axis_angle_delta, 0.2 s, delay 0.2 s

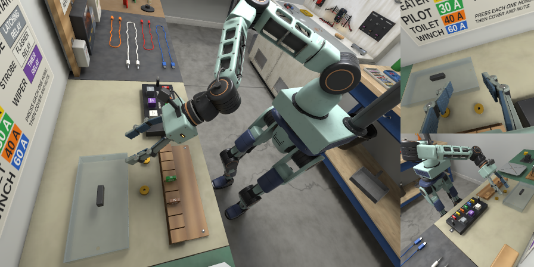R 688 -17 988, 75 -12 -65, -17 -99 -1, 74. Base. Camera 722 289 1445, -40 -50 -77, -90 38 21

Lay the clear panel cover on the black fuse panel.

position: 5.4 7.9 -0.3; rotation: -0.04 -0.98 -0.20 0.6
base: 0.0 0.0 0.0
